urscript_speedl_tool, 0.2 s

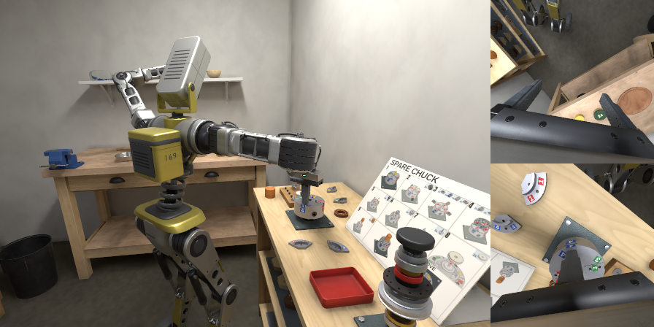R 216 411 880, -1 100 0, -78 -1 62, 0. L -320 98 1385, 0 100 0, -78 0 62, 110. Base. Camera 509, -1 28 96, 100 3 0

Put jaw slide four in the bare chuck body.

speedl(in_tool([0.045, -0.011, -0.095, 0.00, -0.01, -0.65]), a=5) # right
rq_move(255) # right
speedl(in_tool([0.000, 0.000, 0.000, 0.00, 0.00, 0.00]), a=5) # left
rq_move(0) # left
set_base([0.000, 0.000, 0.00])
